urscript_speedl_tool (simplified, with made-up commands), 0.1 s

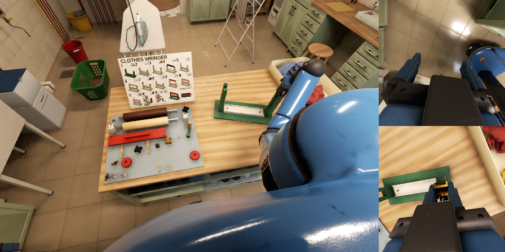R 484 587 599, 6 91 40, 99 0 -15, 29. L -730 776 -84, 0 100 0, 91 0 42, 94. Base. Head -25 57. Camera 1619, 0 84 55, 100 0 0

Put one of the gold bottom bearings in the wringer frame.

right: speedl(in_tool([-0.024, 0.000, 0.055, 0.00, 0.00, 0.00]), a=5)
right: rq_move(180)
left: speedl(in_tool([0.000, 0.000, 0.000, 0.00, 0.00, 0.00]), a=5)
left: rq_move(0)
set_base([0.000, 0.000, 0.00])
set_head([0.00, 0.00])
